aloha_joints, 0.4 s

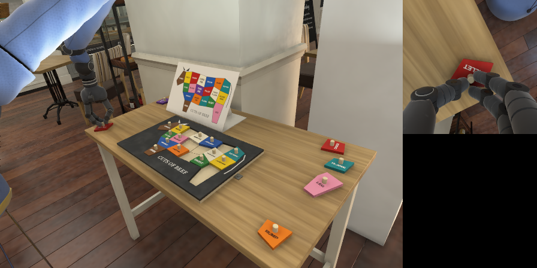R joints -49 139 35 121 -54 13 64, 657 -309 37, 1 0 -100, -10 99 0, 1, tips 0 -13 177, 15 15 179, -15 8 177. Torso joints 563. Base. Camera -459 -751 529, 87 -2 -49, -8 -99 -10
[-0.856, 2.433, 0.605, 2.110, -0.935, 0.224, 1.113, 0.01, 0.000, -0.013, 0.177, 0.015, 0.015, 0.179, -0.015, 0.008, 0.177, 0.563, 0.000, 0.000, 0.000]

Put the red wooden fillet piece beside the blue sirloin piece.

[-0.809, 2.432, 0.610, 2.114, -0.955, 0.267, 1.112, 0.00, 0.000, -0.009, 0.175, 0.015, 0.009, 0.177, -0.015, 0.008, 0.177, 0.563, 0.000, 0.000, 0.000]
